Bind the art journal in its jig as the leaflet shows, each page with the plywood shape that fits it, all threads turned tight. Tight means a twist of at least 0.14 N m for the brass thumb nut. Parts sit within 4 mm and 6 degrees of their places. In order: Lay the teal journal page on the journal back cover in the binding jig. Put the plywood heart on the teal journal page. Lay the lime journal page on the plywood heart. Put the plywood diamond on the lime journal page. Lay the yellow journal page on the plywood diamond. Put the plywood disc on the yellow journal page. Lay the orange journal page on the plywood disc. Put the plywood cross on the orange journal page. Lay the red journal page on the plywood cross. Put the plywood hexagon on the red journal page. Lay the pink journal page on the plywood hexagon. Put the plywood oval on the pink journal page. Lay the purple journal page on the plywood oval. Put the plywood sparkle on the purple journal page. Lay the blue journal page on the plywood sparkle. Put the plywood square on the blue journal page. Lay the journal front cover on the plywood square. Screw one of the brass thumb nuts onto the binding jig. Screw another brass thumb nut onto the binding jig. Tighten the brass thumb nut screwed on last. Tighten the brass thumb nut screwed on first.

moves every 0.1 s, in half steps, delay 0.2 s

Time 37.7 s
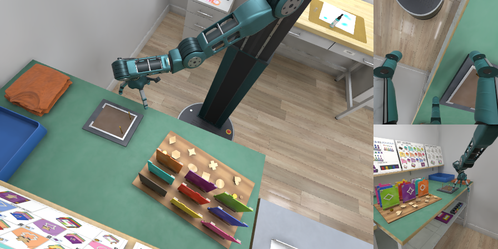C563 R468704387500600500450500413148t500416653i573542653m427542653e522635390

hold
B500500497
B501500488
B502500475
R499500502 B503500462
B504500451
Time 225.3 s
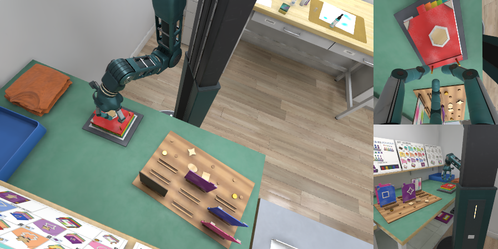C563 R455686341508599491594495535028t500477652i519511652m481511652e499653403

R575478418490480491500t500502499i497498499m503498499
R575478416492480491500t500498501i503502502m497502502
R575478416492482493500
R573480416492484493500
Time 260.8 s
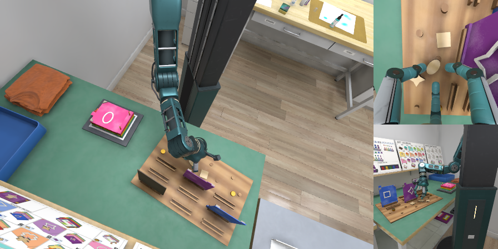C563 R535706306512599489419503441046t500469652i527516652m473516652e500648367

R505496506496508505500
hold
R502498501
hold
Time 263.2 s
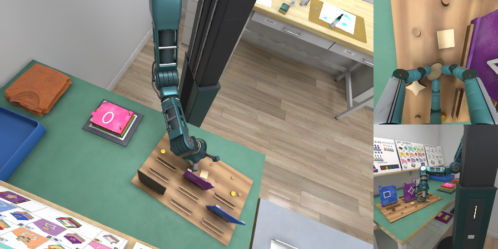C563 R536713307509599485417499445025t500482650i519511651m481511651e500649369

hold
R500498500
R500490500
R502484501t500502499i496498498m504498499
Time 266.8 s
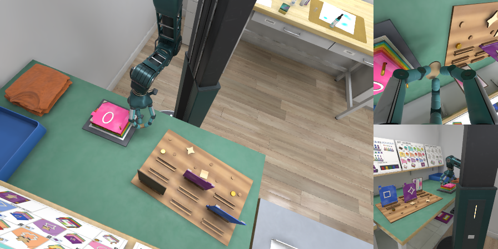C563 R474690341506586449544452424022t500479651i516509650m484509650e503650416

R435486516518468518500
R435492514521470515500
R436498512521470515500
R440504511523470515500
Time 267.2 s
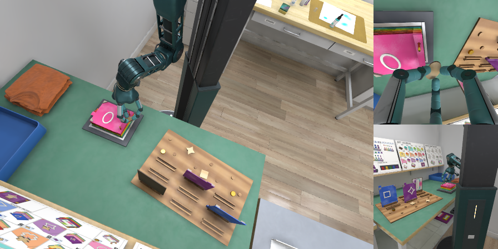C563 R461688346507592461565467432022t500479651i516509650m484509650e503652408

R445510510523472513500
R449516510525472514500
R453524509525472514500
R462530509525472514500
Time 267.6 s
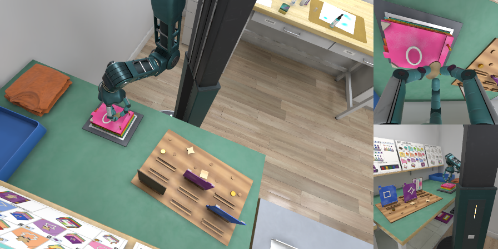C563 R449690348504597478581484443022t500479651i516509650m484509650e499653400

R468534509523474513500
R477530508519476512500
R484526506514480508500
R491518503508488507500
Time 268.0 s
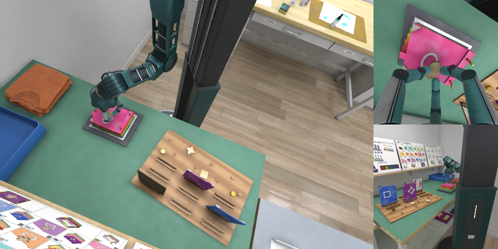C563 R442696351498600495591499459022t500479651i516509650m484509650e497653398

R495510503505494504500
hold
hold
hold
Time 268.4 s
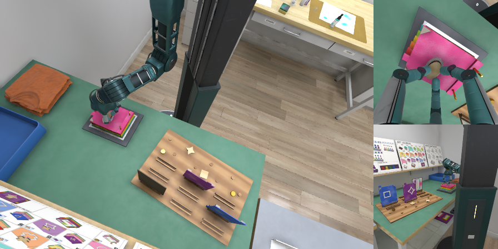C563 R440699351496600499593504464022t500479651i516509650m484509650e497653398

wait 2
R501504498501502502500
R501506496
R501508496
R501506498
R500506500
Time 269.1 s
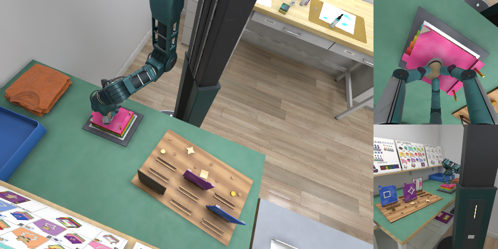C563 R440700351495600500593505464022t500479651i516509650m484509650e497653398

R500506500
hold
hold
Rt500502499i498499499m501499499
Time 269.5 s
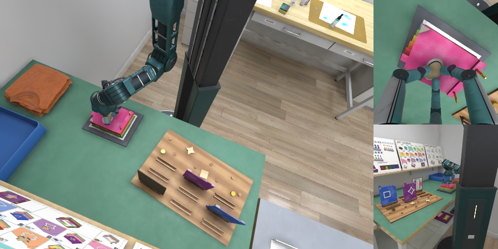C563 R440701351495600500593505464022t500479651i516509650m484509650e497653398

Rt500494500i506503501m494504501
Rt500489501i511506502m489506502
Rt500489501i511506502m489506502
Rt500494501
hold
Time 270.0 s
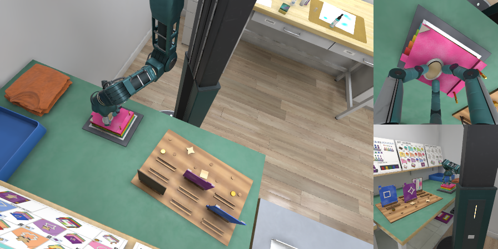C563 R440701351495600500593505464041t500470652i524514652m475514652e497653398

hold
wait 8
R502482501t500505500i496498500m504498500
R505462497498496499500m508495500
R517450486494488498500t500505500i496498500m504498500
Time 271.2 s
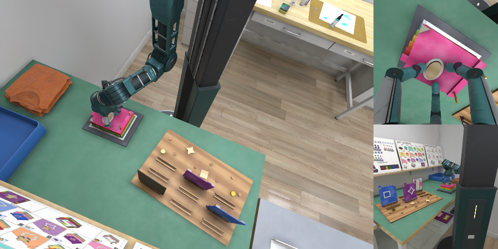C563 R440701351495600500593505464047t500468653i527516652m473516652e497653398

R531450474491478495500t500505500i496498500m504498500
R549450461489470495500t500505500i496498500m503498500
R565452451487464494500t500501500i499499500m502499500
R580458443488462492500t500505498i494497498m506496498
